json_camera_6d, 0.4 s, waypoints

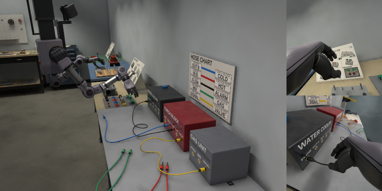R -58 -4 1885, 37 85 38, 27 30 -92, 22, tips 15 28 125, 22 65 126, 5 65 125, -11 40 66, -27 38 59. L -420 -302 2388, 70 69 18, -64 72 -25, 41, tips 15 -19 124, 23 -75 125, 5 -74 125, -13 -75 122, -34 -75 109. Base. Camera 726, -3 -95 -32
{"right": {"position": [-0.058, -0.004, 1.885], "rotation": [0.892, -0.436, 0.118, 0.266, 0.297, -0.917], "gripper": 0.022, "thumb": [0.015, 0.028, 0.125], "index": [0.022, 0.065, 0.126], "middle": [0.005, 0.065, 0.125], "ring": [-0.011, 0.040, 0.066], "little": [-0.027, 0.038, 0.059]}, "left": {"position": [-0.420, -0.302, 2.388], "rotation": [0.306, -0.059, -0.950, -0.643, 0.723, -0.252], "gripper": 0.041, "thumb": [0.015, -0.019, 0.124], "index": [0.023, -0.075, 0.125], "middle": [0.005, -0.074, 0.125], "ring": [-0.013, -0.075, 0.122], "little": [-0.034, -0.075, 0.109]}, "base": [0.000, 0.000, 0.000]}

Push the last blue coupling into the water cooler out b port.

{"right": {"position": [-0.060, -0.002, 1.885], "rotation": [0.893, -0.434, 0.118, 0.266, 0.297, -0.917], "gripper": 0.022, "thumb": [0.015, 0.028, 0.125], "index": [0.022, 0.065, 0.126], "middle": [0.005, 0.065, 0.126], "ring": [-0.011, 0.040, 0.066], "little": [-0.027, 0.038, 0.059]}, "left": {"position": [-0.423, -0.301, 2.387], "rotation": [0.307, -0.058, -0.950, -0.644, 0.722, -0.252], "gripper": 0.041, "thumb": [0.015, -0.019, 0.124], "index": [0.023, -0.074, 0.126], "middle": [0.005, -0.075, 0.126], "ring": [-0.014, -0.075, 0.122], "little": [-0.034, -0.075, 0.109]}, "base": [-0.063, 0.035, -0.152]}
